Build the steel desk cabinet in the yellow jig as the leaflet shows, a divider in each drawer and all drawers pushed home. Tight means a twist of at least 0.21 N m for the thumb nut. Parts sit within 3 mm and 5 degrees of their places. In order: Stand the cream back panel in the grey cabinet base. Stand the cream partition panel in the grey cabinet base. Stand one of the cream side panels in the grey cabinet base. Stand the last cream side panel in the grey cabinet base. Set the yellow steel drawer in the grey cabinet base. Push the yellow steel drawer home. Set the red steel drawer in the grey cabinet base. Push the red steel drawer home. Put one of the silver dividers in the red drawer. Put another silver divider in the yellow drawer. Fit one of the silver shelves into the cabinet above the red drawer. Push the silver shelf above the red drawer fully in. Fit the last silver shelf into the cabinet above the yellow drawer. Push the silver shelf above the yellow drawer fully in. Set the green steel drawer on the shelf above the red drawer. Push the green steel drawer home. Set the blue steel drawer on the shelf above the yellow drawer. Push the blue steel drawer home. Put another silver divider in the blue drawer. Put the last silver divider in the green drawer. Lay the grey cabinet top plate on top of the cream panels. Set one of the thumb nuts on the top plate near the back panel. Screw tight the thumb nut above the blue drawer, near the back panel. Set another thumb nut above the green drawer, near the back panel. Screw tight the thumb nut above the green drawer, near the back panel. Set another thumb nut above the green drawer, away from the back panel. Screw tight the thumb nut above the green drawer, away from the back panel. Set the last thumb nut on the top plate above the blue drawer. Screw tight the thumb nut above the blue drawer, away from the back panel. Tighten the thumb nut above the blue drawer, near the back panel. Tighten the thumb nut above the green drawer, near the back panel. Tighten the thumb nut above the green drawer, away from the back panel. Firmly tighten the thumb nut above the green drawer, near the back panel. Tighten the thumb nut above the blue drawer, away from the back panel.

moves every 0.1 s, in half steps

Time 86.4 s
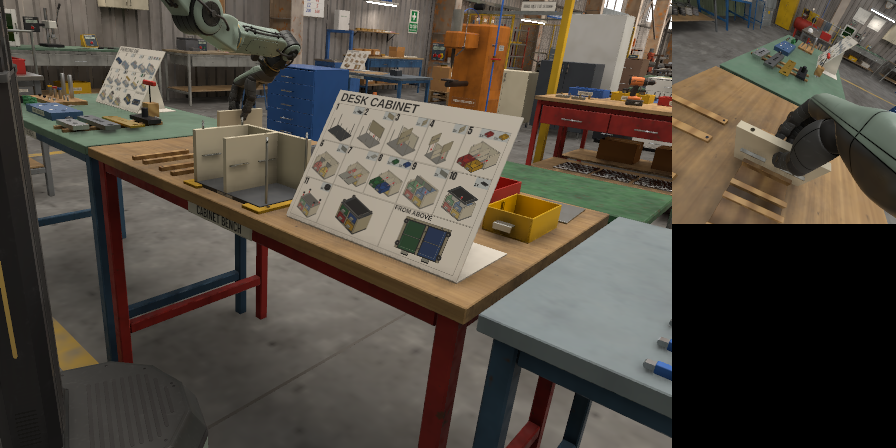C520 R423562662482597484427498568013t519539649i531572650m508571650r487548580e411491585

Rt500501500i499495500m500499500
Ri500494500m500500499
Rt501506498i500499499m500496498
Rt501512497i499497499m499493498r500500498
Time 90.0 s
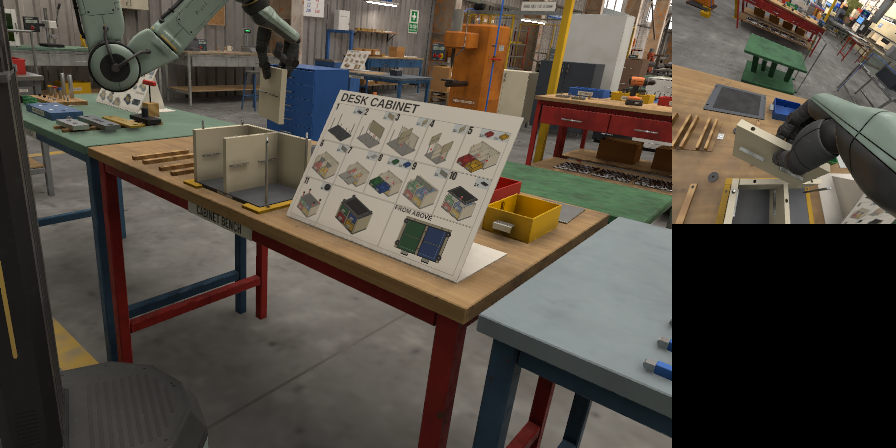C520 R459523582488598517592504538009t520541649i531569650m509569650r487551567e380521530

R528484423498554498500
R527482421498554498500
R527482421498554498500
R525484422498554498500
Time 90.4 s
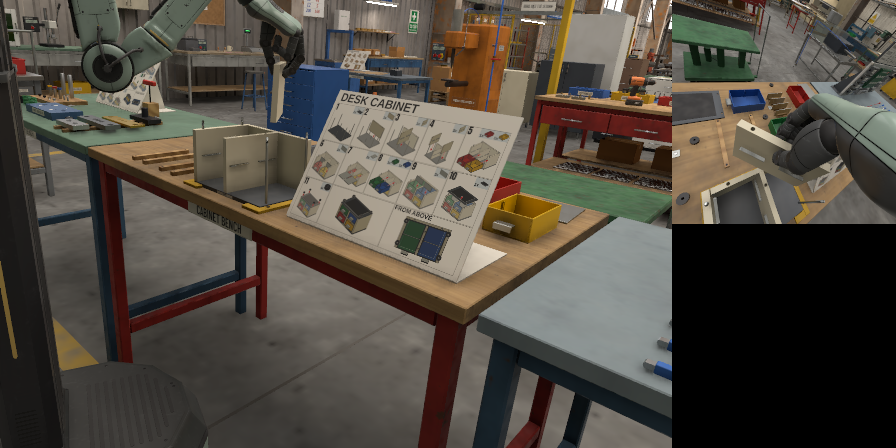C520 R466519564497598521600504497009t520541649i531569650m509569650r487551567e378522529

R523484420500552498500
R523484420499552496500
R521486420497554494500
R519488419499554494500
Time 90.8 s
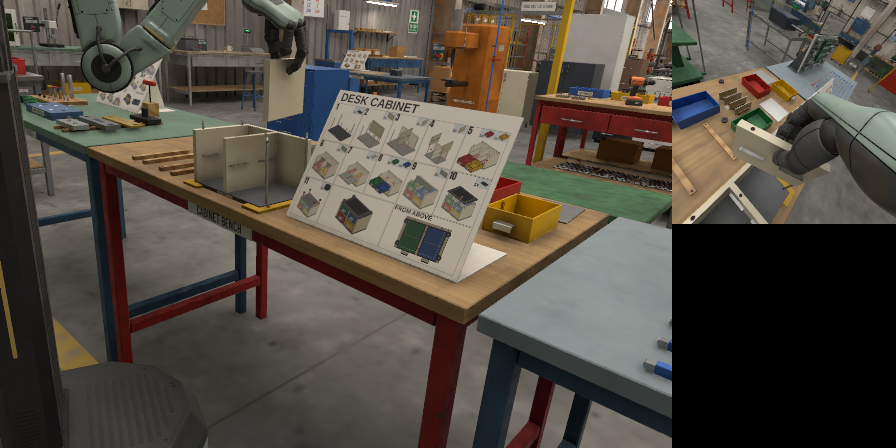C520 R471515546508597521590501457009t520541649i531569650m509569650r487551567e379522528

R514496428499548494500
R511510441497538494500
R507518462497524496500
R503520485t501515495i499494498m499490495
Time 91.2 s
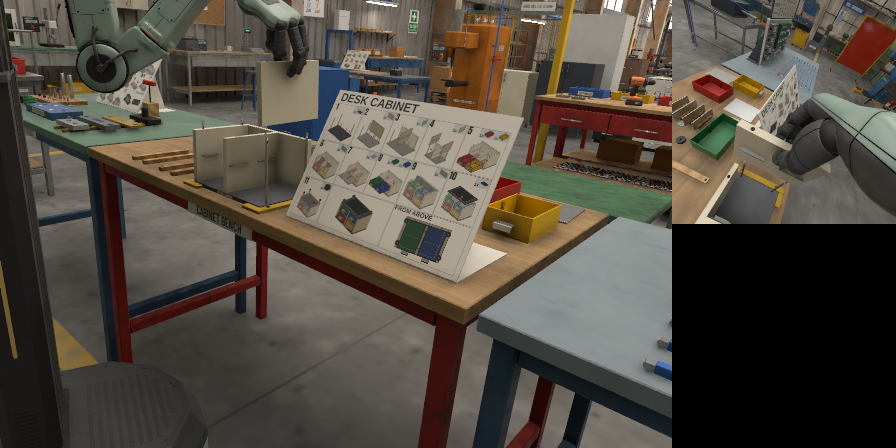C520 R473517533518597517574499433009t520541649i531569650m509569650r487551567e376522527

R502520500498502500500
R500518502
R500514500
hold
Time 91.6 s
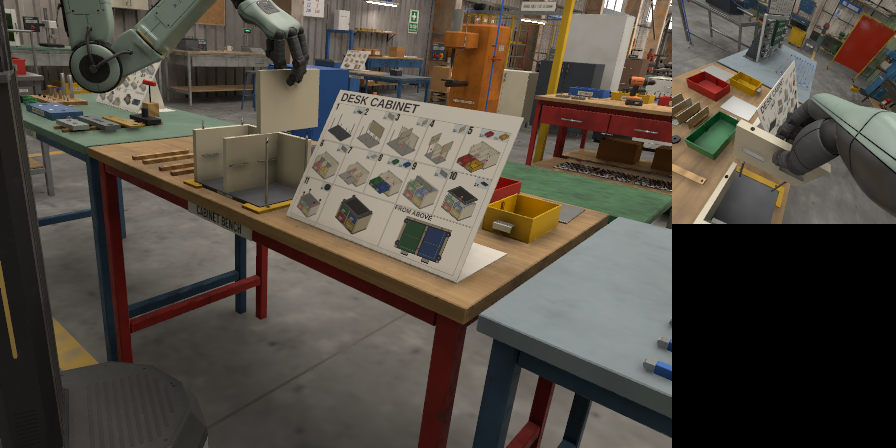C520 R473521533517597517573498432009t520541649i531569650m509568650r487551567e374522526

hold
hold
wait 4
R500500500
R500504498498498502500
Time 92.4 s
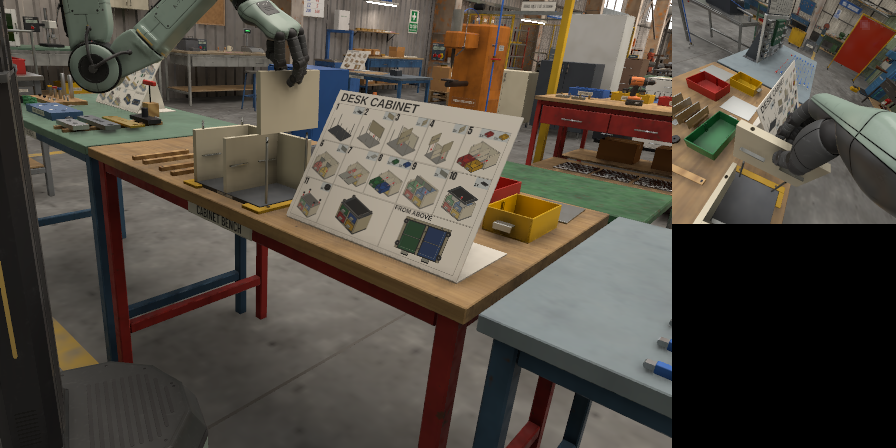C520 R473521533518597516573498432009t520541649i531569650m509568650r487551567e373522526

R500506498499496504500
R502508500
R500508500
R498508500
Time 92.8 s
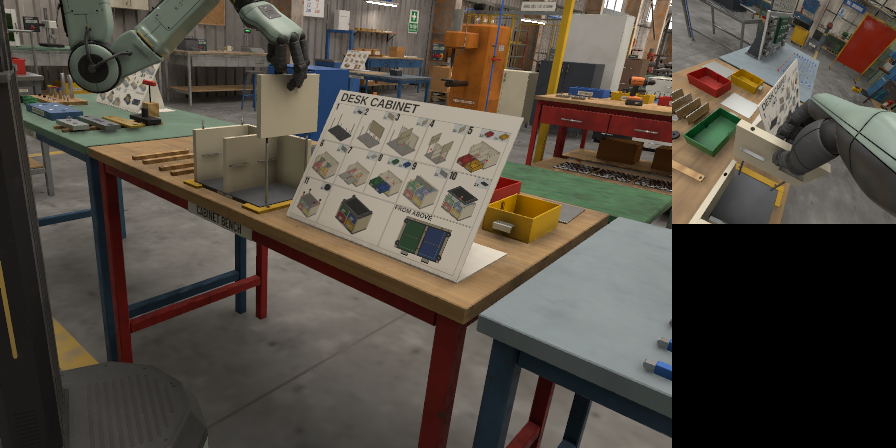C520 R474523533515597516575499433009t520541649i531569650m509568650r487551567e373522526

R500508500
R500510500
R498510500
R498508500
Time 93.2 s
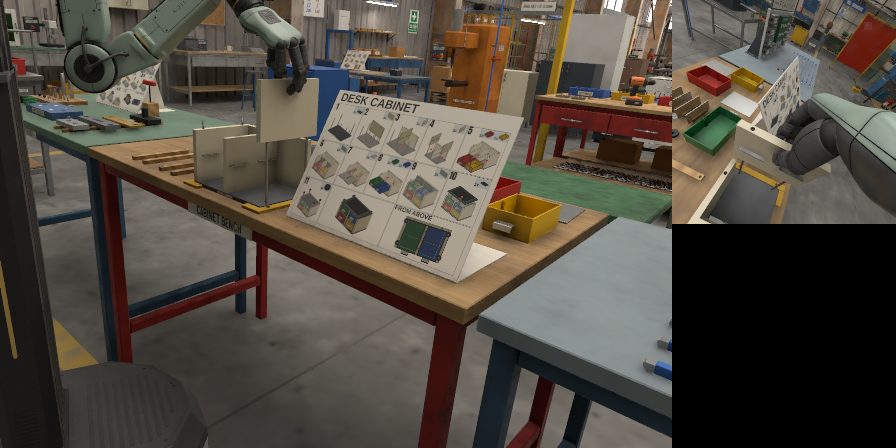C520 R473526533515597516575499433009t520541649i531569650m509568650r487551567e371522526

R500506498
R500506498
R500508500
R500508500
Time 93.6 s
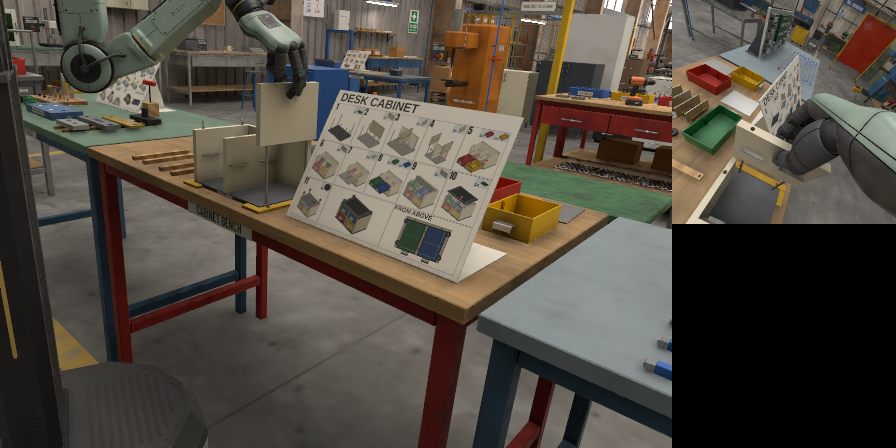C520 R473528532515597516575499433009t520541649i531569650m509568650r487551567e370522526

R500508500
R500508500
R500506500
hold
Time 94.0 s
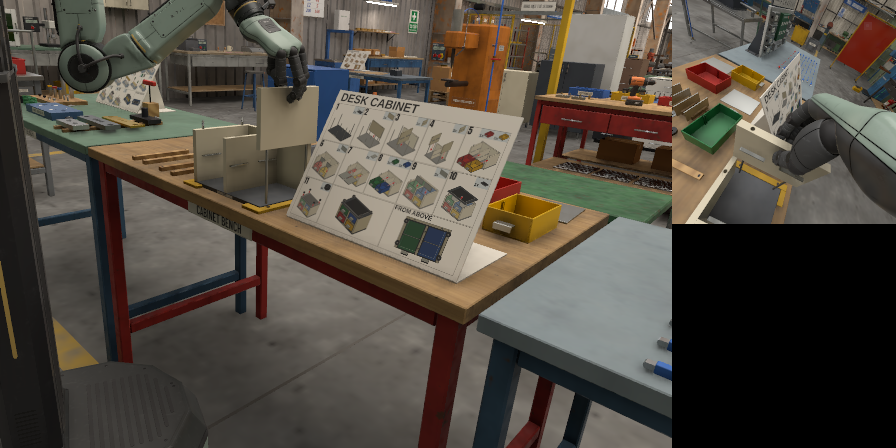C520 R474530533515597516575499433009t520541649i531569650m509568650r487551567e369522525

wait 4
R498496500
hold
hold
hold
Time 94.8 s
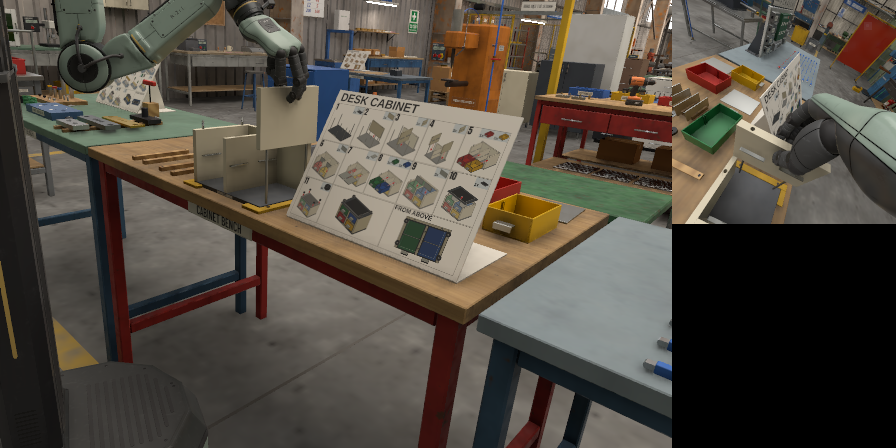C520 R473530533515597516575499433009t520541649i531569650m509568650r487551567e369522525

R500522500
R500546500
R498558500
R498558498
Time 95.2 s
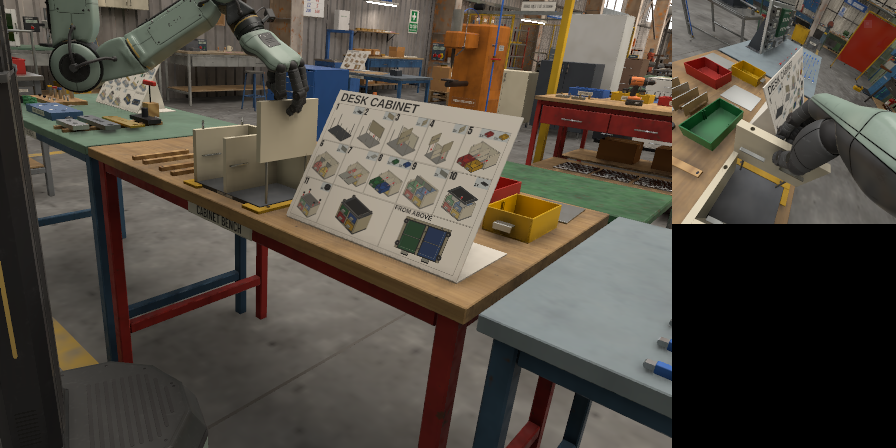C520 R473538533515598516575500433009t520541649i531569650m509568650r487551567e364522524

R500558498
R500560500
R498560500
R498558500
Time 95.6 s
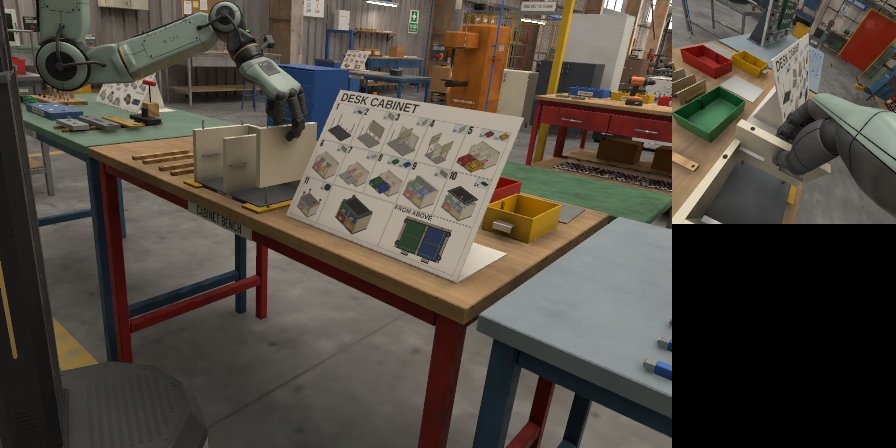C520 R473552533515598516575500433009t520541649i531569650m509568650r487551567e358522523

R498548500
R498538500
R500522500
hold
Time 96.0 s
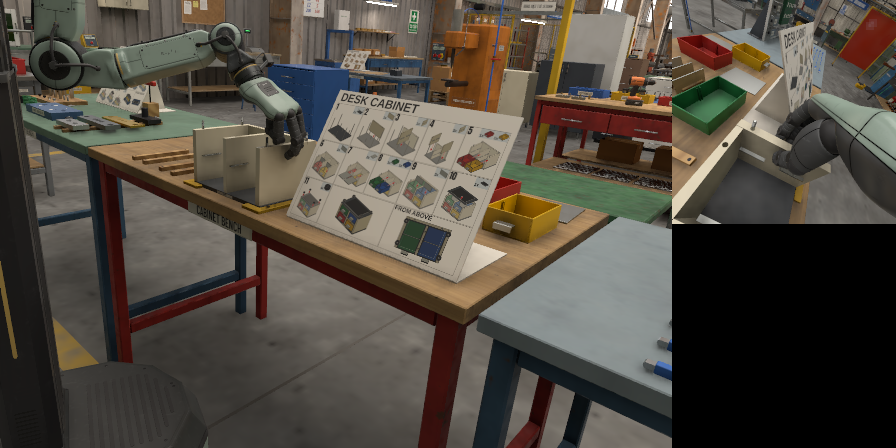C520 R473561533515597516575499433009t520541649i531569650m509568650r487551567e356521523

hold
R498500500t501511497i499496499m499492497
Rt500504499i500499500m499497499
Rt500499500i500501500m500501500
hold
Ri500501500
Rt500499500i500501500m500501500
Rt500497500i500503500m500503500
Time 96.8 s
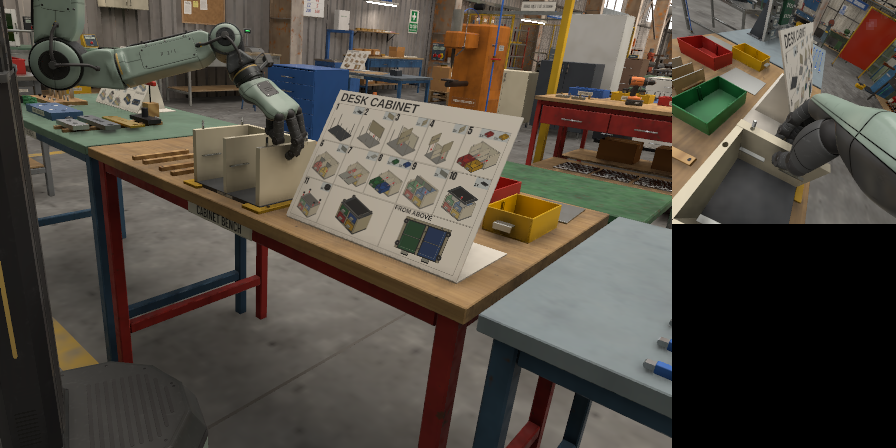C520 R473561533515597516575499433013t520539649i532571650m509570650r487551567e356521523

Rt500493500i500506500m500509500r500499504
Ri500508500m500509500r500498506
Rt500497500m499506500r500499506
Ri499503500r500499507
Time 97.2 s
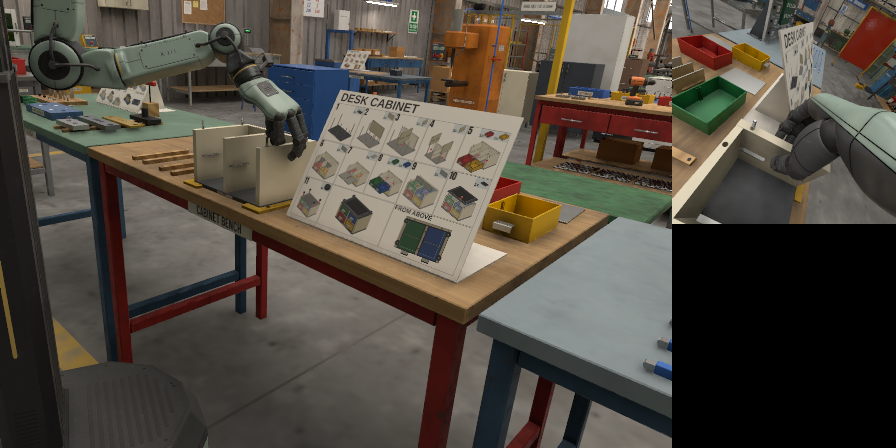C520 R473561533515597516575499433028t520532649i531579650m509580650r487550573e356521523

Rr500499506
Rr500499505
hold
hold
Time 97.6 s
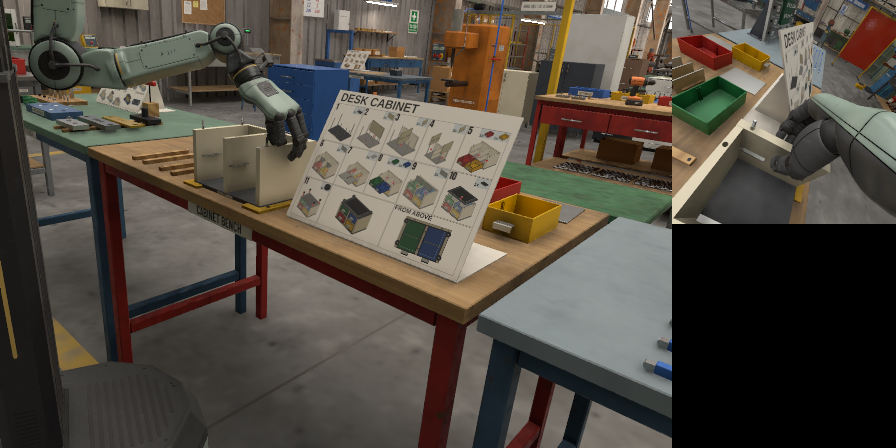C520 R473561533515597516575499433029t520532649i531580650m508580650r487548579e356521523

R502474500t500498500i500503500m500503500
R502446500t500494500i500506500m500506500
R507424503498502498500t500491500i500509500m500509500
R517410505493502495500t500489500i500510500m500510500
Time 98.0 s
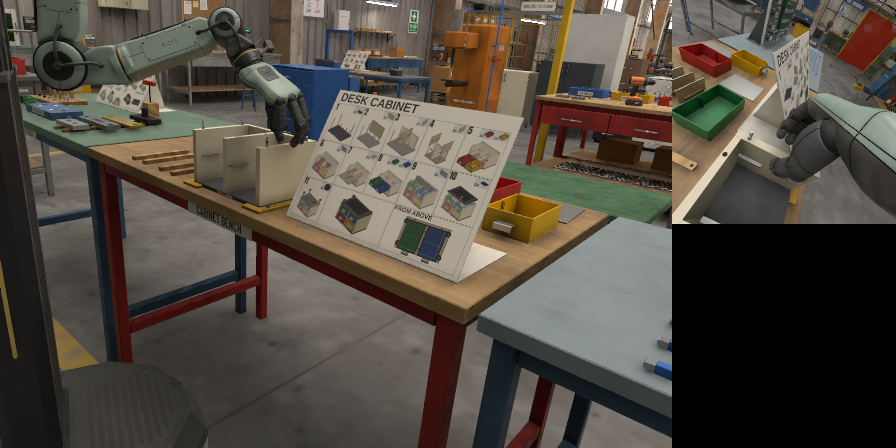C520 R474551533516597516574498433040t520527649i531586650m508586650r487548580e359522523

R534406508488502492500t500489500i500511500m500510500
R551410512486504489500t500489500i500511500m500510500
R567420518483506487500t500489500i500511500m500511500
R580432521481508487500t500489500i500510500m500511500
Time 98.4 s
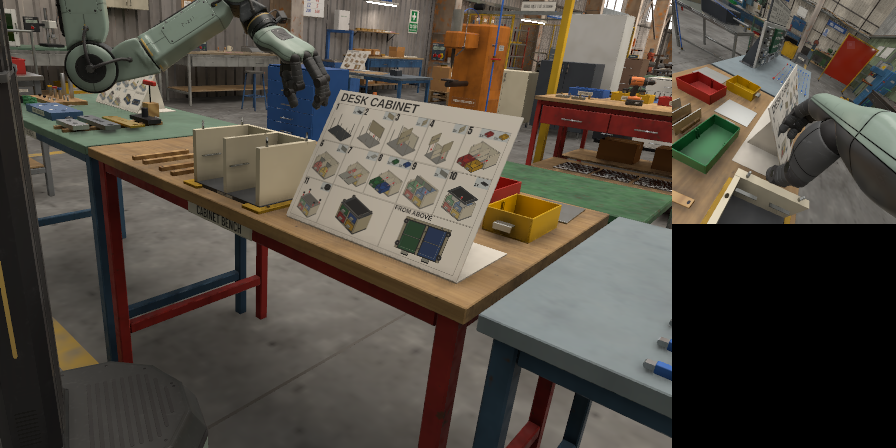C520 R485531535525597504571485431068t520513649i531600650m508600650r487548580e374522527

R590452523480508490500t500489500i500510500m500511500
R600472521482510493500t500489500i500510500m500510500
R603498518487510498500t500489500i500511500m500510500
R601522517493510503500t500490499i500510500m500510499
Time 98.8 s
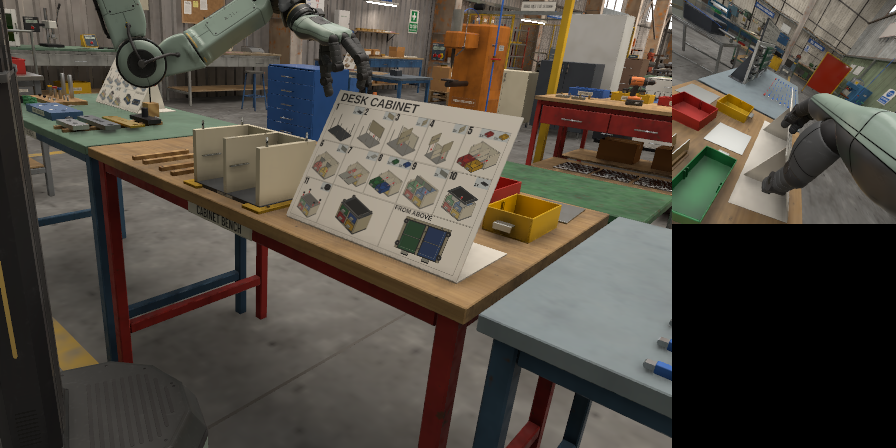C520 R504524538529595491566473429094t519500649i531612650m508612650r487548580e396518536

R592544511497512507500t500490498i500510499m500511499
R581558507502512510500t500492498i500507499m500509499
R569568501506510511500t500495499m500505500
R560574496510510510500
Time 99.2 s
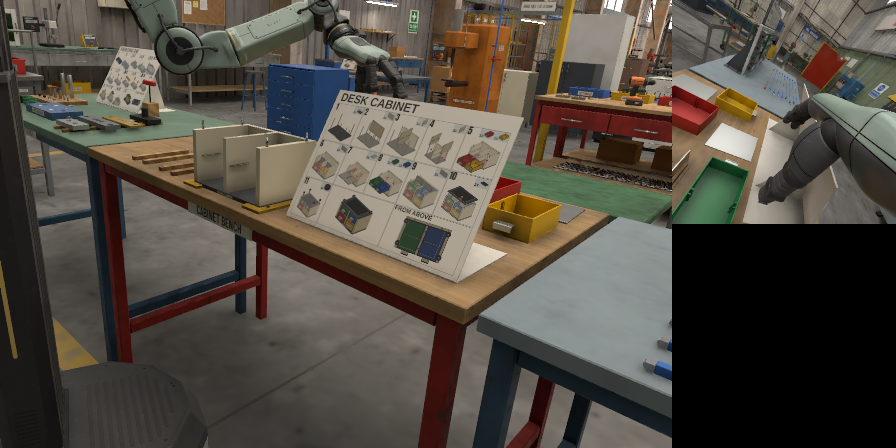C520 R525536540520597488561478423115t519487647i531625649m508625649r487548580e413511541

R552578494513510512500
R546578493513508512500
R529560494510506508500
R511530496
